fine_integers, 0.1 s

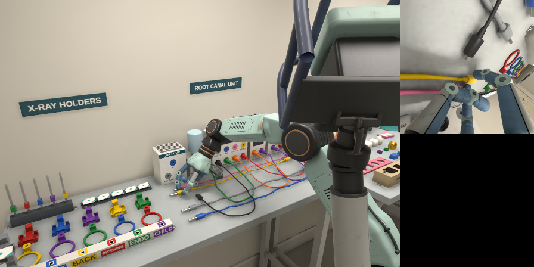R 571 250 14, -1 60 -80, -2 80 60, 31, tips 0 28 103, 19 10 146, -18 10 147. Base. Camera -197 583 553, 83 -44 -36, -47 -88 -2
57096,24991,1378,324,-29745,-9879,3104,0,2835,10265,1854,1013,14609,-1829,1048,14658,0,0,0

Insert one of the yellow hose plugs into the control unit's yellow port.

57112,24978,1099,320,-29756,-9875,3099,0,2832,10185,1847,1020,14602,-1811,1046,14652,2,0,0
